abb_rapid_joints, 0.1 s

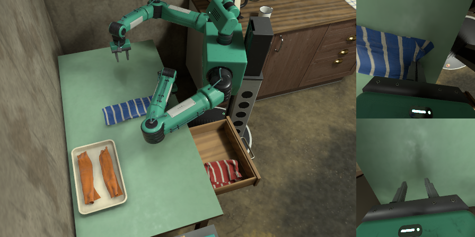R joints 91 24 -79 88 91 -102 -46, 622 -81 934, -1 -1 -100, 94 34 -1, 48. L joints 86 41 -94 142 78 -91 31, 357 136 814, 9 3 -100, -94 -33 -10, 3. Torso joints 499. Base. Camera 278 1251 2139, 0 -60 -80, -100 -3 2
T_ROB_R: MoveAbsJ [91.3,24.4,-79.2,88.2,90.9,-101.8,-45.7], vmax, fine, tool0;
T_ROB_R: g_MoveTo 48.4;
T_ROB_L: MoveAbsJ [85.7,40.7,-93.6,141.6,77.9,-91.4,30.5], vmax, fine, tool0;
T_ROB_L: g_MoveTo 2.9;
Set_torso [499.4];
Set_base [0.0,0.0,0.0];

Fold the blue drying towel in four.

T_ROB_R: MoveAbsJ [91.3,24.4,-79.2,88.1,90.9,-101.8,-45.8], vmax, fine, tool0;
T_ROB_L: MoveAbsJ [85.6,40.8,-93.9,141.4,77.4,-91.5,30.3], vmax, fine, tool0;
T_ROB_L: g_MoveTo 1.2;
